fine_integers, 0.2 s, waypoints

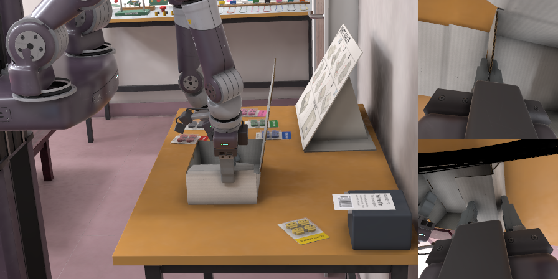R 426 -101 78, -2 31 -95, -1 -95 -31, 48. L 424 108 30, 42 -1 -91, -1 -100 1, 7. Base. Camera 550 -1542 652, -11 94 -33, 99 9 -5
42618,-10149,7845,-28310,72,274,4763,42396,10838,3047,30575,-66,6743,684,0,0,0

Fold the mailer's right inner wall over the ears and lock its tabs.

42475,-9763,6923,-30369,28,649,4746,42455,10883,2413,30685,-11,6815,0,-4,1,-1
